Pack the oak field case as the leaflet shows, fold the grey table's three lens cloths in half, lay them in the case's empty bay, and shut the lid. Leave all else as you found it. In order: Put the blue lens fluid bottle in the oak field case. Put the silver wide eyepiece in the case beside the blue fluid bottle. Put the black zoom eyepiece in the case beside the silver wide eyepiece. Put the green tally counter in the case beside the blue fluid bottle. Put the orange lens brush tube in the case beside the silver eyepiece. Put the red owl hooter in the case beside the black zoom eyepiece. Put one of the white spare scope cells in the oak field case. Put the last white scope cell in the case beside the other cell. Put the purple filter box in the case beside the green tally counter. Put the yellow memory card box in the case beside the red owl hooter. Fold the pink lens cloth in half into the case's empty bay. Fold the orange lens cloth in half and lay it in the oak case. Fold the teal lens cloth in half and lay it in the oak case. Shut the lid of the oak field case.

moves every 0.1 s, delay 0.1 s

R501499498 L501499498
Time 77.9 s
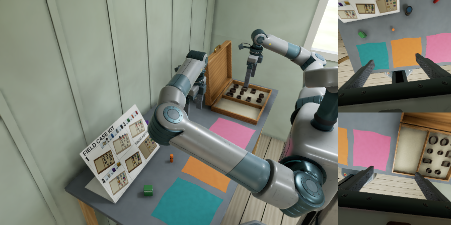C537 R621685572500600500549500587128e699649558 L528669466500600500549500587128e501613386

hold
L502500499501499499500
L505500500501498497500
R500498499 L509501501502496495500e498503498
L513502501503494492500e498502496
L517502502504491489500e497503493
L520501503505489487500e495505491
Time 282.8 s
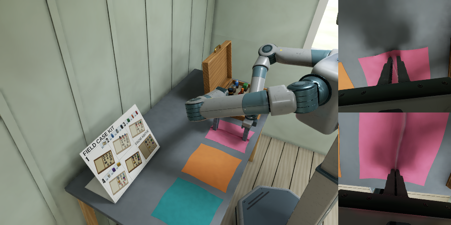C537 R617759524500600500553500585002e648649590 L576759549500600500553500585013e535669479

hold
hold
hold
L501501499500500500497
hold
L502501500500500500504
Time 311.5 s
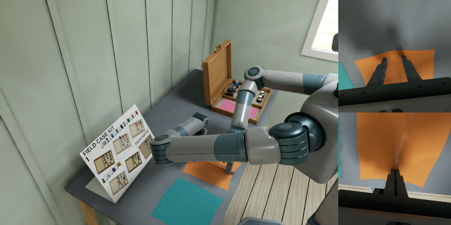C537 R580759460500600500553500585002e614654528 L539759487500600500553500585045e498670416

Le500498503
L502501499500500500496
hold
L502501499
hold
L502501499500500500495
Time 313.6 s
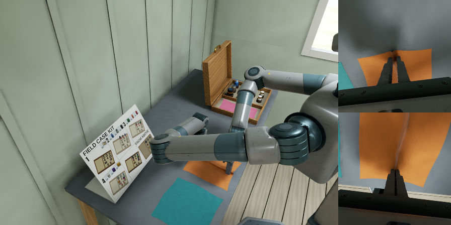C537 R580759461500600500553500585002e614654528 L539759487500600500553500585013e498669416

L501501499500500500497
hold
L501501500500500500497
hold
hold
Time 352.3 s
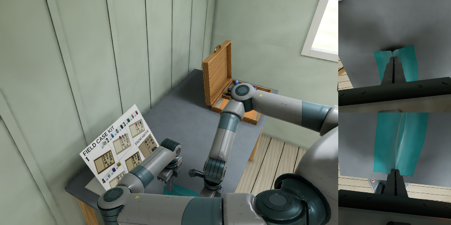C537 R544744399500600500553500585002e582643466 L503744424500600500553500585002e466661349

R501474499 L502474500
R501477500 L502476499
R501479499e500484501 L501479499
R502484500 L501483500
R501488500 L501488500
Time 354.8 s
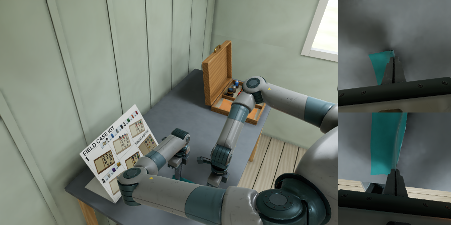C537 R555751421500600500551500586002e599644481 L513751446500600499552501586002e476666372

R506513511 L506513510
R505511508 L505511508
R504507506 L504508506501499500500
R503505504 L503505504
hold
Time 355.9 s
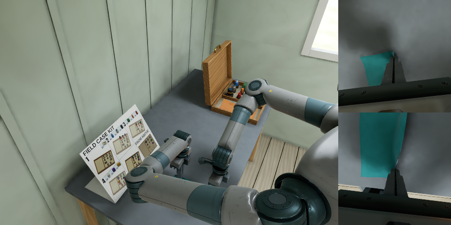C537 R557757426500600500551500586002e603648484 L516757451500600500551500586002e480670376

hold
R500499499
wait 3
R501496500 L501496499
R501492500 L500492499
R501486500 L500486500
R500480500 L500480500
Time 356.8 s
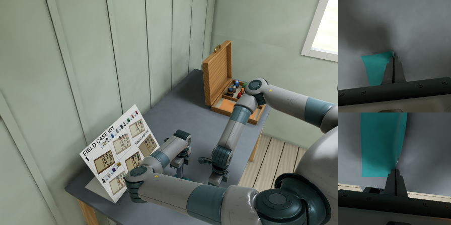C537 R557756426500600500551500586002e603647484 L516756451500600500551500586002e480670376

R500474500500499500500 L499473500
R499469501e501474504 L499468500
R499466501 L499465500
R499464501 L499463500500499500500e494480502
R499464501 L498464500e494479502
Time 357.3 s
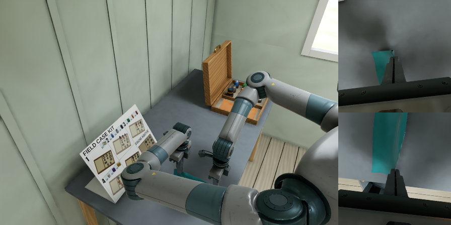C537 R556745427500600500550500586002e603639485 L515745451500600500551500586002e478665376

R500464501500499500500 L498464500
R500468501 L499468500
R500472501 L500471500
R500479500 L500478500
R500485500 L500484500
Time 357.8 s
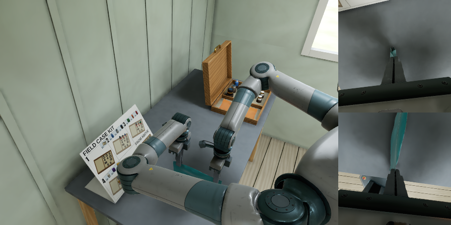C537 R556731427500600500550500587002e604628486 L514731451500600500550500586002e475657376

R501491500 L500491500
hold
hold
hold
hold
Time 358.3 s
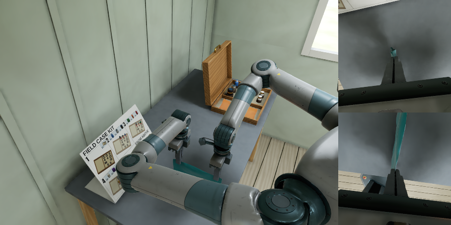C537 R556728427500600500550500587002e605626486 L514729451500600500550500586002e475655376

hold
B502497500
B504490500
B507483500
B510476501
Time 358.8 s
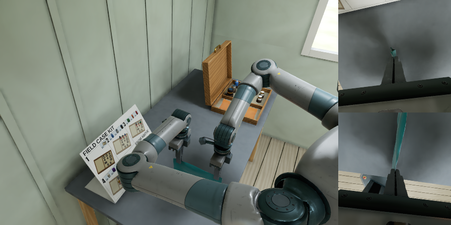C537 R556728429500600501550499587002e606626488 L514729453500600500550500586002e476655378

B514469500
B516463500
B519457500
B521452501
B523447501
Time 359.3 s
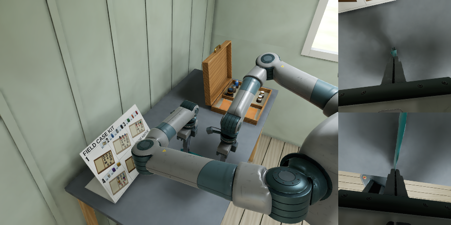C537 R567728447500600500550500587002e615626504 L525729471500600500550500586002e485655394

B525443501
B526440501
B528437501
B529434500
B530432500
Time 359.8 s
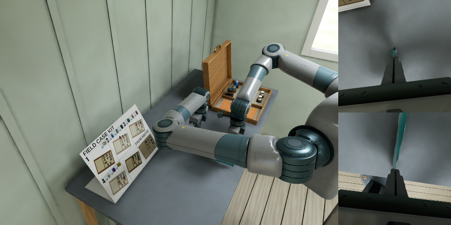C537 R581728473500600500549500587002e631626532 L539729497500600500550500587002e501655422

B529431501
B530431501
R501499499 B530432501
B529434500
B528436501
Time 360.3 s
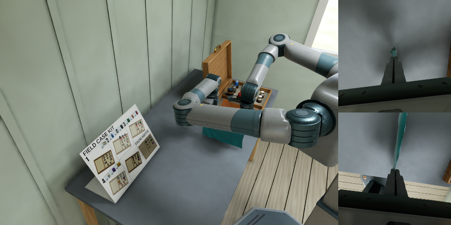C537 R602728510500600500549500587002e649626566 L560729534500600500550500587002e520655455

B527438501
B525441501
B523445500
B522450500
B520456500
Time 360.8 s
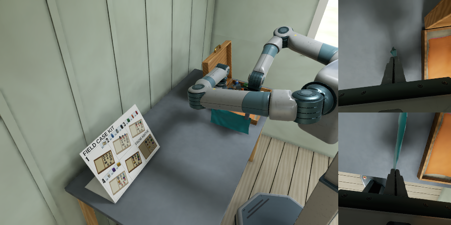C537 R619729540500600500549500587002e666626596 L577729563500600500550500587002e537655485

B517461501
B514467501
B512473500
B509480500
B506487500
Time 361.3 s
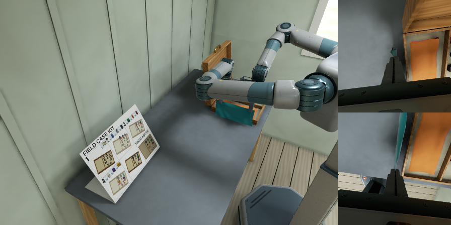C537 R628729556500600500549500587002e676626615 L586729579500600500549501587002e547655503

hold
hold
hold
hold
hold
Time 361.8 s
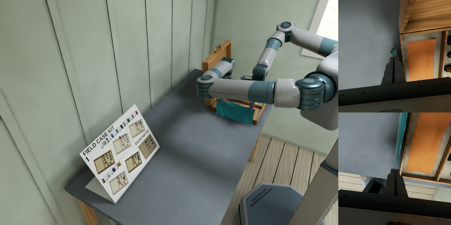C537 R629728558500600500549500587002e678626618 L587728582500600500549500587002e549655507

hold
hold
hold
hold
hold
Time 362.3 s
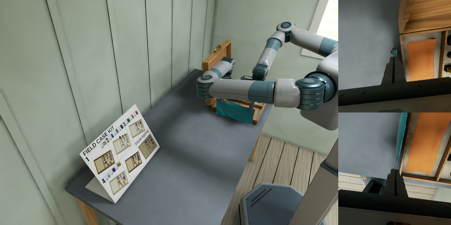C537 R629729559500600500549500587002e678626618 L587729582500600500549500587002e549655507

hold
hold
hold
hold
hold
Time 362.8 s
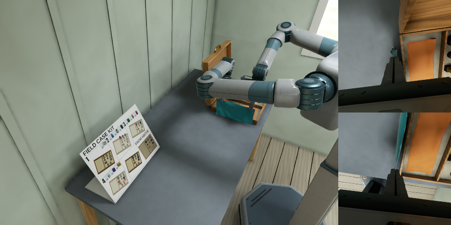C537 R629729559500600500549500587002e678626618 L587729582500600500549500587002e549655507

hold
hold
hold
hold
hold
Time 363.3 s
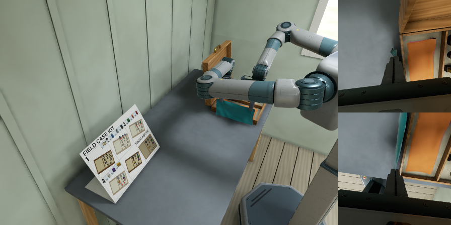C537 R629728559500600500549500587002e678626618 L587729582500600500549500587002e549655507

hold
hold
hold
hold
R502500501 L502500501
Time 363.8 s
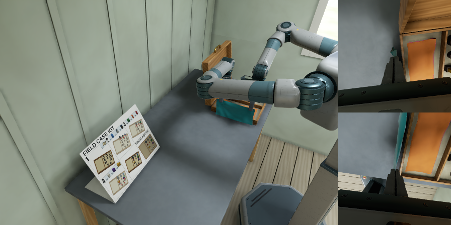C537 R629728559500600500549500587002e678626618 L587729582500600500549500587002e549655507

R503501503 L503501503
R504503507 L504503507
R506506510 L506505511
R508508514500501500500 L508507515
R509510518 L509509518
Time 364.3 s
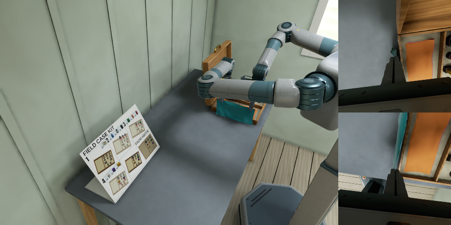C537 R630730561500600500549500587002e679626619 L588730585500600500549500587002e550656508

R510510520 L510510520
R510510521500501501500 L510510521500501501500
R511510521 L512509521
R512509521499501501500 L512508521
R512508521 L512507521
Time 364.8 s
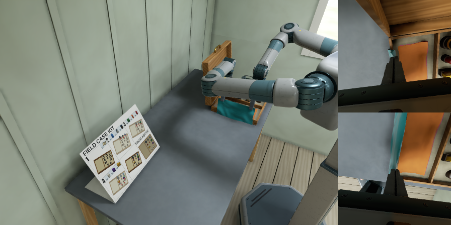C537 R634734570500600500550500587002e687629623 L592734593500600499550501587002e556658516

R512507521498500501500 L512507521499500501500
R512506521 L512506521
R513506521498500501500 L513506521498500501500
R513507521498500501500 L513506521498500502500
R512508520497500502500e526505510 L513508520497500502500
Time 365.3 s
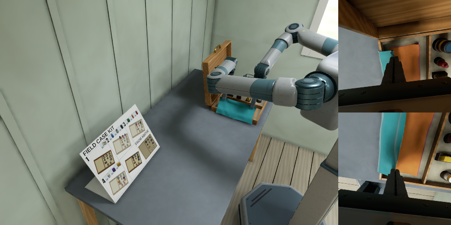C537 R639738578498600497550503587002e697631628 L597737603499600497550503587002e564660525

R512510519497500502500e525505509 L512510519497500502500
R511512518497500502500 L511512518497500502500e529502525
R510514516497500502500 L510513517497500502500
R510515516497500502500 L510514516497500503500
R510516515497500502500 L509515515497500503500
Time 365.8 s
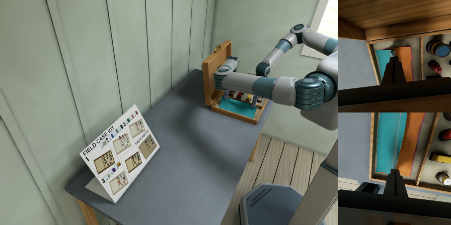C537 R643743586496600492550509586002e707633631 L601742611496600492550509586002e575661535

R509515514497500503500 L509516514497500503500
R508514512497500503500 L508514512497500502500
R507513510497500502500 L507513510498500502500
R506511509497501502500 L506511509498500502500
R504510507 L505510507
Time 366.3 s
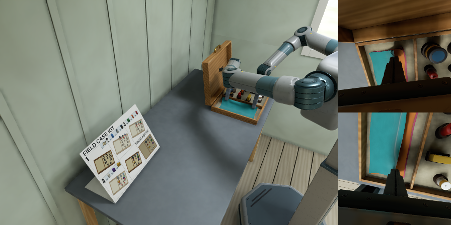C537 R647749592493599488550514586002e716638633 L605749617493599487550515586002e588663543

R504508506498500501500 L504508506499500502500
R503506504 L503506504499500501500
R502504503 L502504503
R501503501 L501502501
R501501500 L501501500500500501500
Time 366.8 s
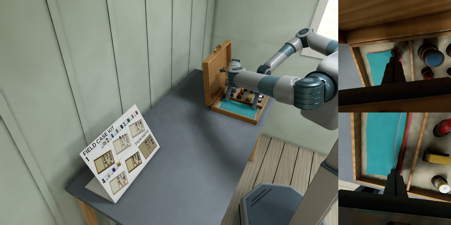C537 R648752595491599485549517585002e720641634 L606752619492599485549517585002e596665547

hold
hold
R500499499499500500500
hold
hold
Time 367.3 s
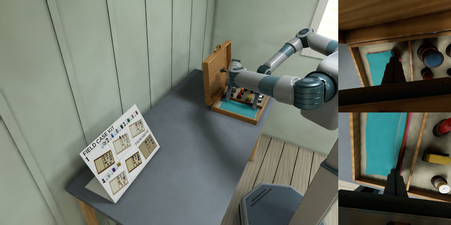C537 R649753595491598485549517585002e720641634 L607753620491598485549518585002e598665548

hold
hold
L500498498
hold
R500499498 L499498497
L499498497
L499498497
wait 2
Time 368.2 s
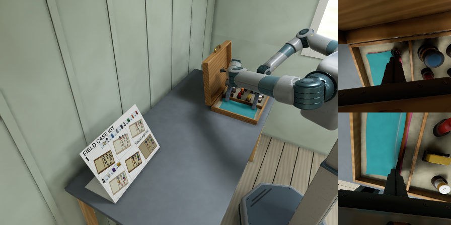C537 R648753595491598484549518585002e720641634 L606752619491598485549517585002e597665548

R500499499501500500510 L500499498500500500510
hold
hold
R499499498500500500500
R500499498500500500508 L500498498500500500508
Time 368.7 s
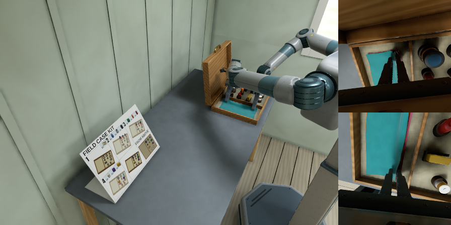C537 R648753595491599485549517585012e720641634 L606753619491598485549518585012e597665548

hold
R500498499
R500496500 L501496499
R501492501 L501492500
R501487501502500499500 L502487501502500499500
R502483502503500499500 L502483501503500498500
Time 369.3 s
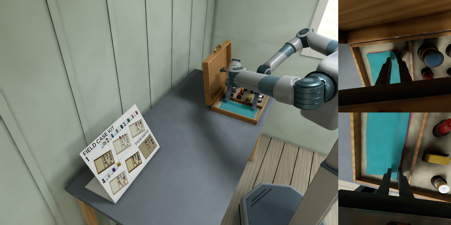C537 R648752595491598485549517585020e721641634 L607752620491598485549518585020e597665548

R502483501503500498500 L501483500504500498500
R501485500503500498500 L501484500503500498500
R502482501503500498500 L500482499503500498500
R503477503503500498500 L501477498503501498504e485488495
R506469506504501498500 L498473489504501497500
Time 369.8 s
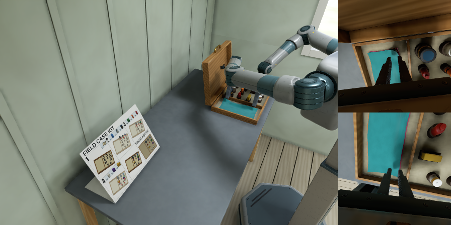C537 R649746596493599489550513586020e720636634 L607745620493599489549513586020e592662546

R509461510504502497500e505468500 L494471479505501497507
R514455514505504497500e515464501 L490472465505501497500
R518450519504505497500e522463500 L486474455504501497509
R519447521504507497500e526465499 L485477447504501497500
R516445524503509498500e529466498 L484479444503501497512
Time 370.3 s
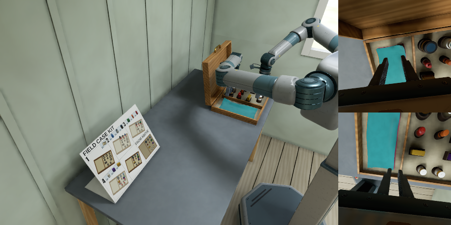C537 R652732600496600494553507585020e725623634 L605736614496600495551506586040e575657536

R508443524503513499500e523466496 L484481442502501497500
R499443525502516501500e519469495 L483482441501501497515
R489446523502519502500e511472495 L484485440
R482450521501520503503e504476495 L484486439500500499516
R477456519500521504500e496480495 L485488438
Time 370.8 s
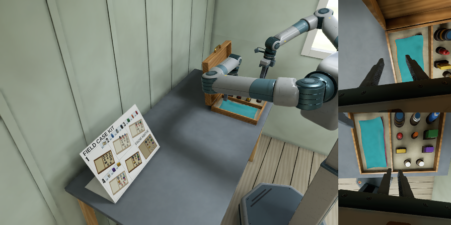C537 R656707612496600499568504573020e736609633 L598727589499600500553500585067e555655516

R473459518500521504500 L485488438499500500515
R472462517500521505500 L485489439
R471462516500521505500 L485489440499500499513
R471462516500521505500 L486490444
R471462516500521505500 L488490448499500500509
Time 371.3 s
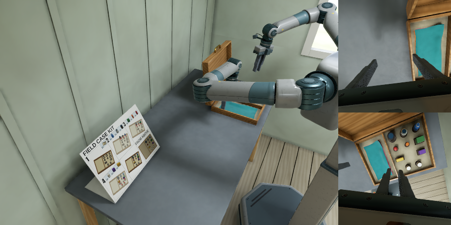C537 R645690620490599501586508550023e734601631 L591722564499600501553500585111e543653495

R471462516500521506500 L490492454499500500500
R472463517500521506500e485483493 L491493460499500500505
R473463518500521506500 L492494467
R472462518501520505503 L494494474499500500503
R471463517500521505500 L496495480
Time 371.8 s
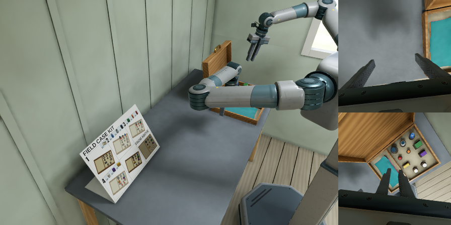C537 R633675627483598505596515522023e729594628 L586719546500600500553500585125e537651477

R470464518500521505500 L498497486
R468467519500521506500 L498498491
R466470520500521506500
R463473522500521507500e468491490
R460477524499520507500e464495490
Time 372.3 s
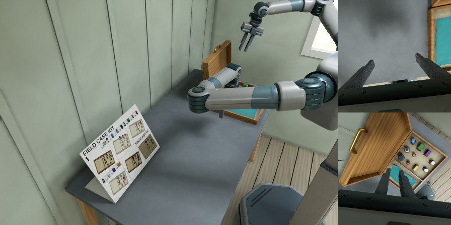C537 R620661635479597510597522492026e720589625 L585718540500600500553500585128e536650472

R456482526499520507500
R453487527498519507500
R454492526499518507500
R456495524499516507500
R462500521499513506500
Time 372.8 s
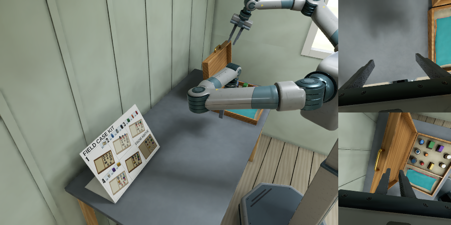C537 R602654646474595514589530465026e704588620 L585718540500600500553500585128e536650472

R468504517499510505500
R476509513
R483510510
R489510507501501501500
R494507504
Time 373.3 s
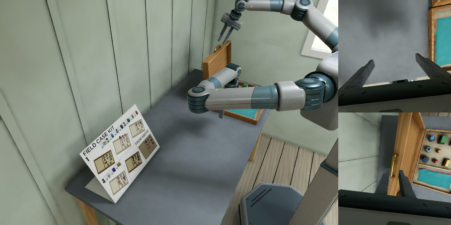C537 R589656653471594516581533453026e691594617 L585718540500600500553500585128e536650472

hold
hold
R501500500
hold
hold
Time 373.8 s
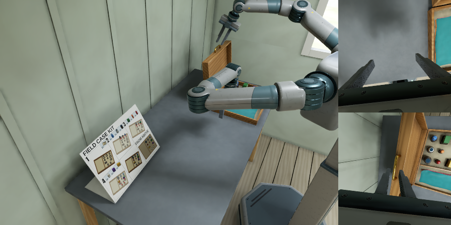C537 R587658654470594517581534453026e689596617 L585718540500600500553500585128e536650472

hold
hold
L502499500
R504498500 L503500501
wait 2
L502499500
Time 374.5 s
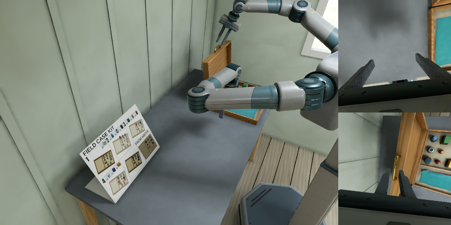C537 R587658655470594517581534453026e689596617 L585718541500600500553500585128e536650472

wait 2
R501501499
R500503500
R499507500
R498509501500500500497
R497512501
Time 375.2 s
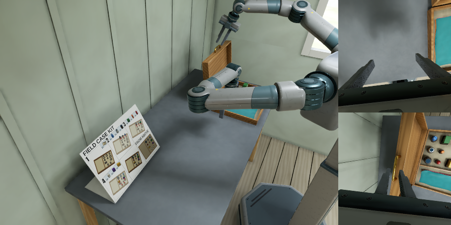C537 R586659655470594517581534453026e688596617 L585718541500600500553500585128e536650472

R496514501
R496514501
R497513501
R498511501
R499508500
